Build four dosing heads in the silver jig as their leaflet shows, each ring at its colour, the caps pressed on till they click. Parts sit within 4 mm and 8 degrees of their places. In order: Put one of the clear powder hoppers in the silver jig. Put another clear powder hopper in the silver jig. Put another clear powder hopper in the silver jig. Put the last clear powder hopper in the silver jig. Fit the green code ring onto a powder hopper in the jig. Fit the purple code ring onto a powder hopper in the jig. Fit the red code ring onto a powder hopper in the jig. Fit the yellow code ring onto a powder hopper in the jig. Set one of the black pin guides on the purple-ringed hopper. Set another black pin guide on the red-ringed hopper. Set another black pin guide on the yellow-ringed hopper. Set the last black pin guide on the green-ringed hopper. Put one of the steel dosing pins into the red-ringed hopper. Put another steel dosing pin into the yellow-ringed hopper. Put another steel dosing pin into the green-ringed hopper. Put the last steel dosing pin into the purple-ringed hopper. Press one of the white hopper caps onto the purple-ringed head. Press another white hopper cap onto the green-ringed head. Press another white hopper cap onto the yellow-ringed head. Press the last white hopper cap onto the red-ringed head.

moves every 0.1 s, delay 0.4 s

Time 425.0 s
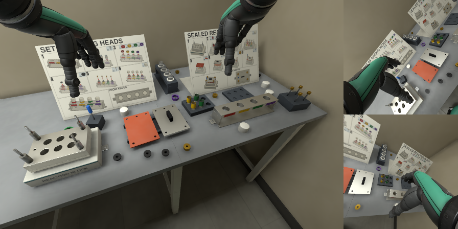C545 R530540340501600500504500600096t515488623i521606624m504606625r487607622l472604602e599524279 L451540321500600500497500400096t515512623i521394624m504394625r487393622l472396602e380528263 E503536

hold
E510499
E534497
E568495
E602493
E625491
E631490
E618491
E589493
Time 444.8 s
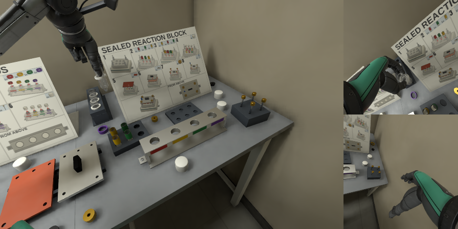C540 R579521307500600500531500595096t515488623i521606624m504606625r487607622l472604602e613520226 L436542361500600501545501411020t515471624i524437625m506435625r490457556l478458551e389531288 E524527

L555512491500512499500t501488497i499504499m500507498e525500520
L555512491500512500500e527500520
L555512490500512500500
L555511490500512500500m500507497
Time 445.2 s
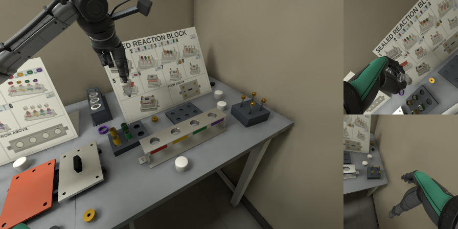C540 R579522307500600500531500595096t515488623i521606624m504606625r487607622l472604602e613520226 L458546355499600500529501404020t515471624i524437625m506435625r490457556l478458551e396532296 E524527

L555511489500512499500
L555511489500512499500
L555510489500512499500t501487496i499506498
L554510489500512500500t501488496i499505498e537500512
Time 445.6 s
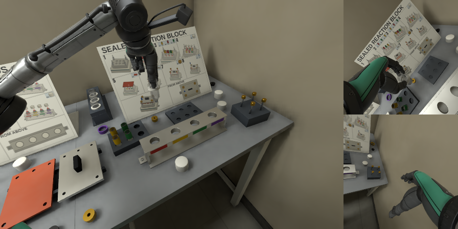C540 R579521307500600500531500595096t515488623i521606624m504606625r487607622l472604602e613520226 L480551351499600500513500401021t515471624i524436625m506435625r490457556l478458551e407532304 E524527

L550510489501512500500t501487496
L544509490501512499500t501485496i499506499m500508497
L533509492500511499500t501483495i499507498m500509496
L521509495500508499500i499508498m499510496
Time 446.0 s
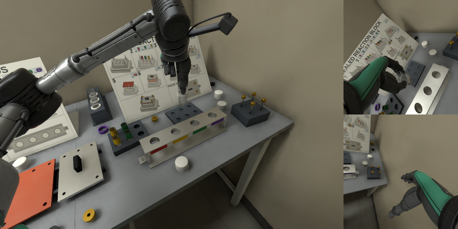C540 R579521307500600500531500595096t515488623i521606624m504606625r487607622l472604602e613520226 L503555347500600500496500400021t515471624i524436625m506435625r490457556l478458551e422534311 E524527

L511507498500505499500t501483495
Lt501489497i499505499m500507498
L501500500500501500500
L500499499
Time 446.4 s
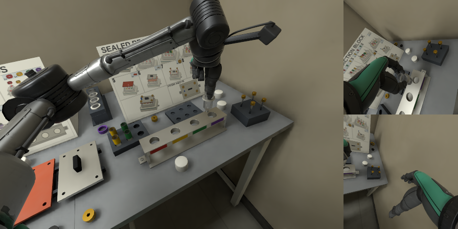C540 R579521307500600500531500595096t515488623i521606624m504606625r487607622l472604602e613520226 L521559344500600500480500402020t515470624i524436625m506435625r490457556l478458551e434535314 E524527

Lt500489497m500507497
hold
hold
L499500500
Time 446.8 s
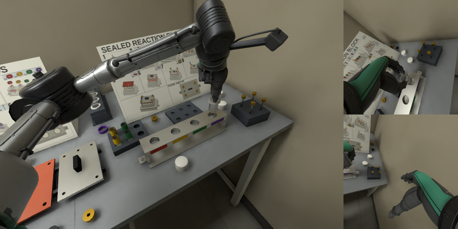C540 R579521307500600500531500595096t515488623i521606624m504606625r487607622l472604602e613520226 L524561343500600500475500403020t516471624i524436625m506435625r490457556l478458551e435536314 E524527

hold
hold
hold
L499500499502500499500
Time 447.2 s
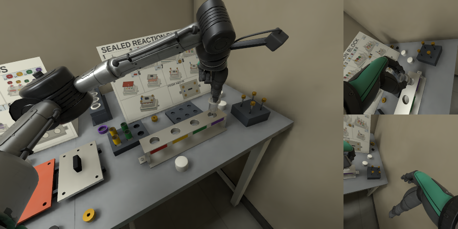C540 R579521307500600500531500595096t515488623i521606624m504606625r487607622l472604602e613520226 L524561343500600500475500403021t516471624i524436625m506435625r490457556l478458551e435536314 E524527

L498503498505500499500
L498505498507500498500
L498506498508500498500
L498505497507500498500
L499506496507500498500
L499505496507500498500
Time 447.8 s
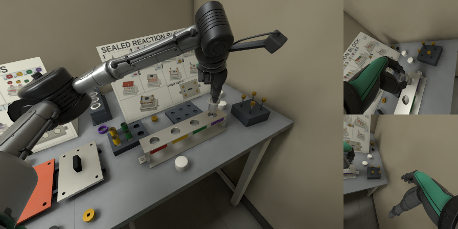C540 R579521307500600500531500595096t515488623i521606624m504606625r487607622l472604602e613520226 L523561343501600503475503403021t516471624i524436625m506435625r490457556l478458551e434536314 E524527

L499505497506500498500
L499505498
L500506499501500500500
L500505500e500498500
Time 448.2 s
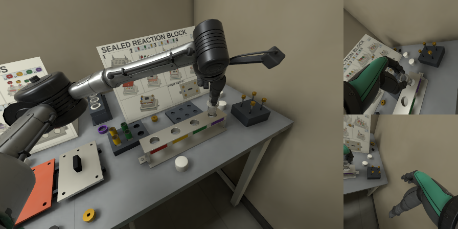C540 R579521307500600500531500595096t515488623i521606624m504606625r487607622l472604602e613520226 L523564342503599513475514404021t516471624i524436625m506435625r490457556l478458551e431538313 E524527

L500503500
L499502500
L500502499
L500502500
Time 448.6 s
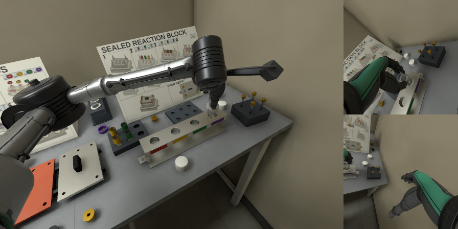C540 R579521307500600500531500595096t515488623i521606624m504606625r487607622l472604602e613520226 L523566342505598519475520405021t516471624i524436625m506435625r490457556l478458551e430539313 E524527

L500502500
L500503500
Lt500487496
L500499500t500485496i499506498m499508497
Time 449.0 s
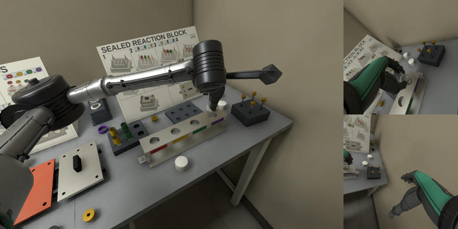C540 R579521307500600500531500595096t515488623i521606624m504606625r487607622l472604602e613520226 L523567342505598519475519405021t516471624i524436625m506435625r490457556l478458551e430539313 E524527

Lt500484496
hold
hold
hold
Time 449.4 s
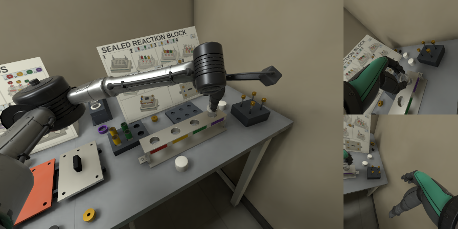C540 R579521307500600500531500595096t515488623i521606624m504606625r487607622l472604602e613520226 L523568342505598519475520405020t516471624i524436625m506435625r490457556l478458551e430539313 E524527

hold
L499500499t500489497i499505499m501506498
L499500497
L499501498499500500500
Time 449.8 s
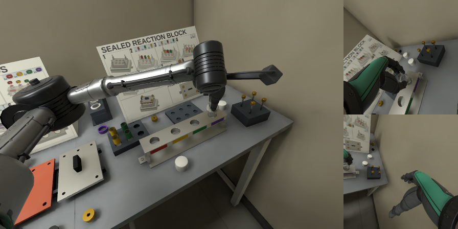C540 R579521307500600500531500595096t515488623i521606624m504606625r487607622l472604602e613520226 L523568342505598519475519405020t515471624i524436625m505435625r490457556l478458551e430539313 E524527

L500502501497500501500m500507497
L501503504494500502500
L502503505492500502500
L501502503494500501500
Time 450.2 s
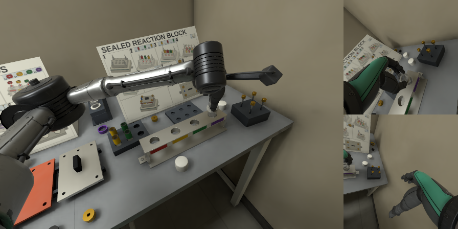C540 R579521307500600500531500595096t515488623i521606624m504606625r487607622l472604602e613520226 L523568341505598519475519405021t515471624i524436625m506435625r490457556l478458551e430539313 E524527

hold
hold
hold
hold
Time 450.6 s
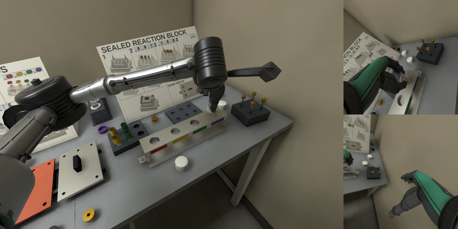C540 R579521307500600500531500595096t515488623i521606624m504606625r487607622l472604602e613520226 L523569342503599512475512404021t515471624i524436625m506435625r490457556l478458551e431539313 E524527

L500500500
L501501502497500501500
L501502504494500502500
L501504504493500502500
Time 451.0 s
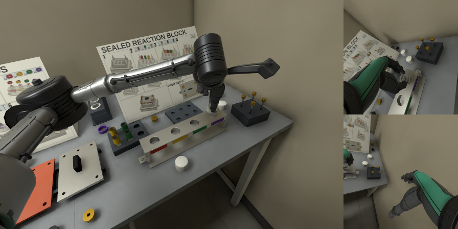C540 R579521307500600500531500595096t515488623i521606624m504606625r487607622l472604602e613520226 L523569342503600510475510404021t515471624i524436625m506435625r490457556l478458551e431540313 E524527

L500505504495500502500
L500505502497500501500
L500505501
L500505500
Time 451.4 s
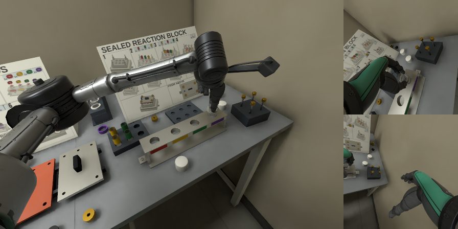C540 R579521307500600500531500595096t515488623i521606624m504606625r487607622l472604602e613520226 L523570343502600506475506403021t515471624i524436625m506435625r490457556l478458551e432540313 E524527

L500506500
L500506500
L500506500
L499505500
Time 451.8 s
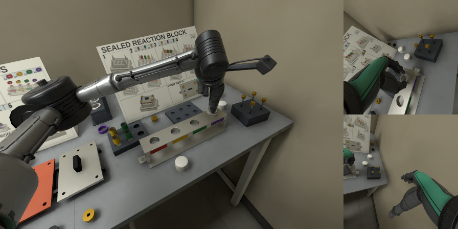C540 R579521307500600500531500595096t515488623i521606624m504606625r487607622l472604602e613520226 L523572344500600500475500403021t515471624i524436625m506435625r490457556l478458551e433540313 E524527

L499504500
L500503500
L500504500t500486496i500505498
L500505500t501484495i500506498m499508497
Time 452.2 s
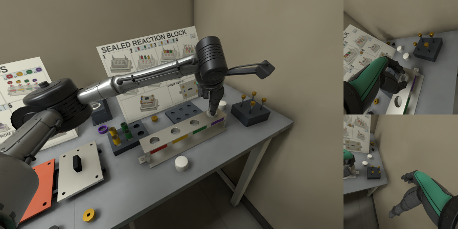C540 R579521307500600500531500595096t515488623i521606624m504606625r487607622l472604602e613520226 L523575344500600501475501403021t515471624i524436625m506435625r490457556l478458551e433541313 E524527

L500506500t501482494i499506498m499509497
L500500500500500500500
hold
Li499507498
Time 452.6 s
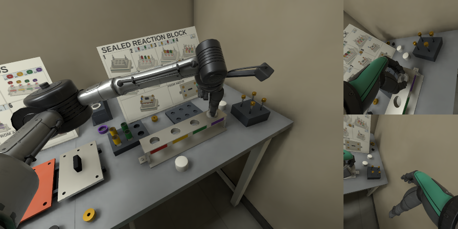C540 R579521307500600500531500595096t515488623i521606624m504606625r487607622l472604602e613520226 L523575344500600501475501403020t515471624i524437625m506435625r490457556l478458551e433542314 E524527

hold
hold
hold
Lt501484495i499506498m500508497
